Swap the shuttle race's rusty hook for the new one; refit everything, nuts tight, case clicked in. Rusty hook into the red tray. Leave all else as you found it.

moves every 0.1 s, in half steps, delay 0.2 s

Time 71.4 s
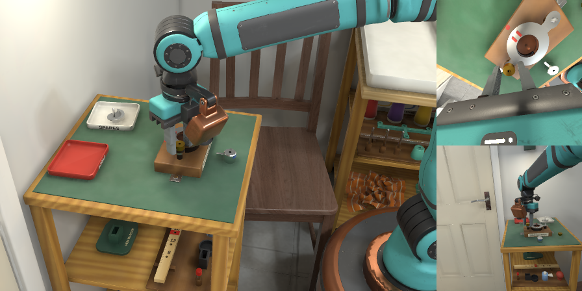C538 R482659449500600500585500552033

R502498500500634502500
R502498500500634502500
R502498500500634500500
R502498499500634500500
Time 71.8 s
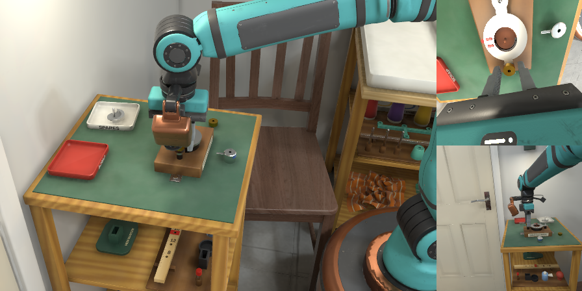C538 R482659449500600500596500473033

R503498501500634500500
R501498501500634500500
R502498501500632500500
R502498501500632500500
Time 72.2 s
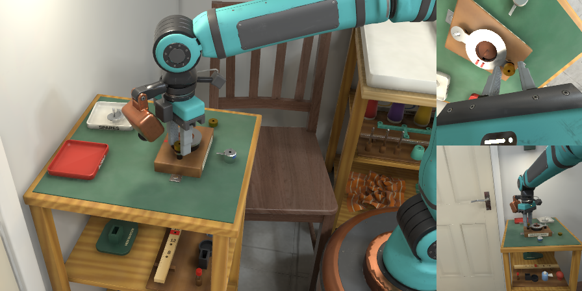C538 R482659449500600500546500411033

R502498500502634500500
R502496500502634502500
R502496500500634502500
R502498499500634500500
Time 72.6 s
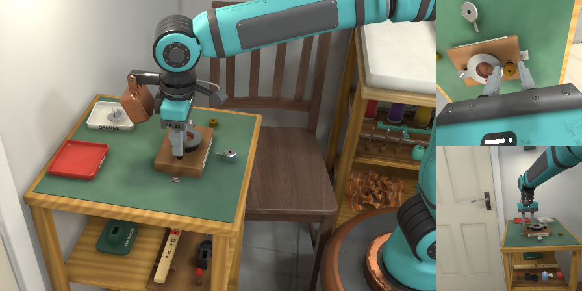C538 R482659449501600500467500406033

R503498500500634500500
R500498500500634500500
R502498501500632500500
R502498501500634500500
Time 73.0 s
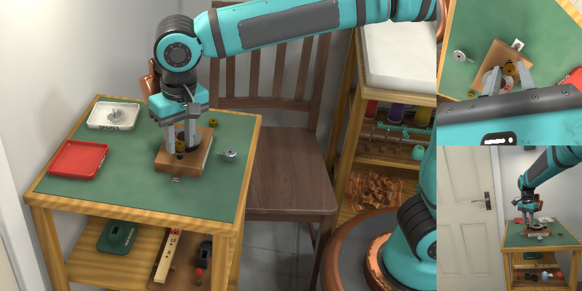C538 R482659449500600500409500460033

R502498500500634500500
R502498500500634500500
R502496499500626500500
R502498499500588500500
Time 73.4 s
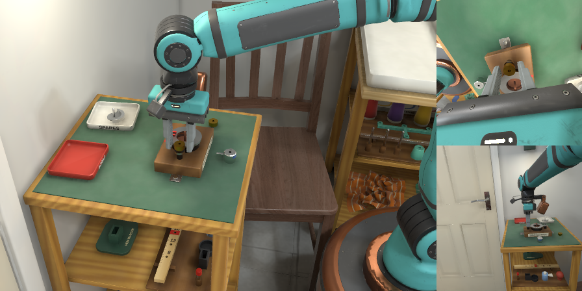C538 R482659449500600500408500539033

R500498500500544500500
R501498501
hold
hold
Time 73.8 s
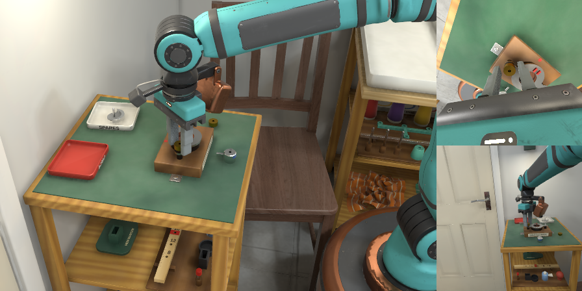C538 R482659449500600500437500578033

R503498500500480500467
R503498500500458500500
R503498500500422500500
R503498500500396500500
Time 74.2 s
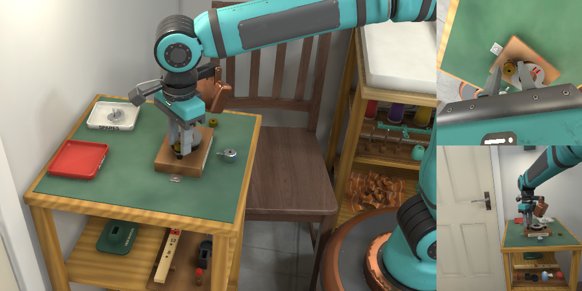C538 R482659449500600500433500574021

R503498500500378500500
R502498499500372500500
R502498499500372500500
R502498500500372500500
